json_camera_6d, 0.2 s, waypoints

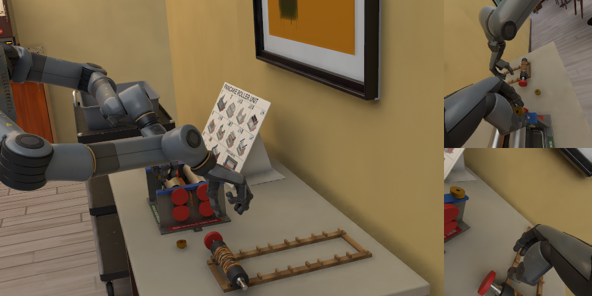R 17 150 1355, 7 95 30, 94 -16 31, 34, tips 17 21 124, 26 72 125, 6 72 124, -13 40 67. L -161 72 1486, 8 95 30, -71 -16 69, 17, tips 17 -28 123, 25 -61 124, 6 -62 125, -14 -43 56. Base. Camera 666, -8 -95 -31
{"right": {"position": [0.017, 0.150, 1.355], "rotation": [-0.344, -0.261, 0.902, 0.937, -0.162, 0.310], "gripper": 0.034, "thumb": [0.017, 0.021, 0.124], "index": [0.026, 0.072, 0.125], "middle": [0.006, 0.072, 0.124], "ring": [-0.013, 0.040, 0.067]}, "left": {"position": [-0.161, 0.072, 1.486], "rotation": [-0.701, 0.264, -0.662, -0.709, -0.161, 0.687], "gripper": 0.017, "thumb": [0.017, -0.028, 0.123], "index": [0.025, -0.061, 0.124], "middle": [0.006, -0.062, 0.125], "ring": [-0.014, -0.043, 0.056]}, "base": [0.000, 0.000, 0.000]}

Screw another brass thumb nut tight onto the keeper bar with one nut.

{"right": {"position": [0.017, 0.150, 1.355], "rotation": [-0.344, -0.261, 0.902, 0.937, -0.163, 0.310], "gripper": 0.035, "thumb": [0.017, 0.020, 0.123], "index": [0.026, 0.072, 0.125], "middle": [0.006, 0.072, 0.124], "ring": [-0.013, 0.040, 0.067]}, "left": {"position": [-0.162, 0.072, 1.486], "rotation": [-0.701, 0.265, -0.662, -0.709, -0.160, 0.687], "gripper": 0.002, "thumb": [0.018, -0.042, 0.119], "index": [0.024, -0.054, 0.123], "middle": [0.006, -0.054, 0.121], "ring": [-0.013, -0.043, 0.056]}, "base": [0.000, 0.000, 0.000]}
